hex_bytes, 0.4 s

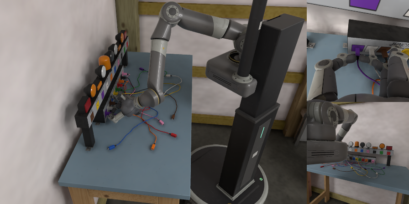R -223 882 1082, -81 55 22, 19 -12 98, 6, tips 0 -16 158, 30 103 173, 0 13 160, -30 99 175. Base. Camera 1778, 0 60 80, 100 0 0

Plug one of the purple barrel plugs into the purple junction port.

82080D854800800800FFF8008008008008008008007FA7F2800800800800800800
